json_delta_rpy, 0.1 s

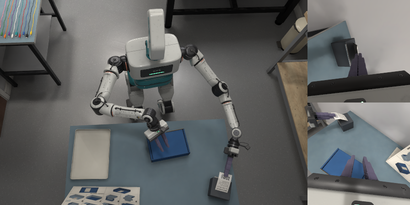R 605 -55 248, 53 24 -81, 41 -91 0, 30. L 821 284 125, 84 -48 -26, 23 -12 97, 0. Base. Camera 885 -215 1654, -37 10 -92, 22 98 2

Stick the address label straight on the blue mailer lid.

{"left": {"position": {"x": -0.5, "y": -0.4, "z": 14.6}}}
